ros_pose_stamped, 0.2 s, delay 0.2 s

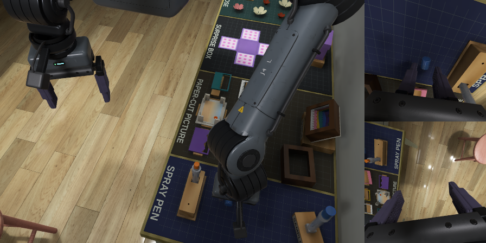R 459 41 303, 1 3 -100, 40 -91 -2, 94. L 470 381 50, -23 -2 -97, 6 -100 0, 34. Base. Camera 781 341 752, -57 -16 -81, -27 96 0
right_pose: {position: {x: 0.4595, y: 0.0411, z: 0.3031}, orientation: {x: -0.978, y: -0.206, z: -0.008, w: 0.012}}
right_gripper: {position: 0.0940}
left_pose: {position: {x: 0.4704, y: 0.3808, z: 0.0497}, orientation: {x: 0.993, y: 0.030, z: -0.115, w: 0.004}}
left_gripper: {position: 0.0339}
base: {forward: 0.0000, left: 0.0000, turn_left: 0.000}

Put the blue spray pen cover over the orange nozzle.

right_pose: {position: {x: 0.4594, y: 0.0411, z: 0.3030}, orientation: {x: -0.978, y: -0.206, z: -0.008, w: 0.012}}
left_pose: {position: {x: 0.4701, y: 0.3810, z: 0.0388}, orientation: {x: 0.993, y: 0.030, z: -0.113, w: 0.004}}
base: {forward: -0.0002, left: 0.0000, turn_left: 0.000}
